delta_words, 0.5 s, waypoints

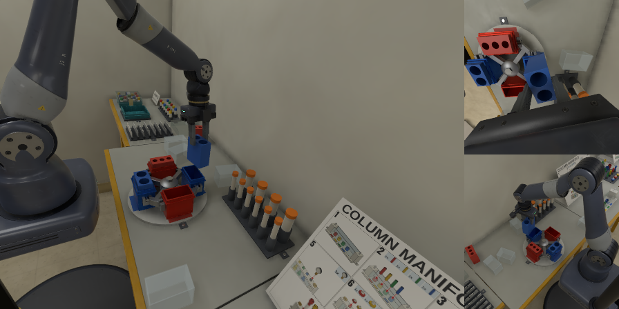R -61 358 691, 10 99 -10, 72 0 69, 42. Base. Camera 1363, 7 50 86, 99 -15 0

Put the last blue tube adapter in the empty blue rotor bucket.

R left 10 down 7 near 30 cw 12 close 6 B500500500
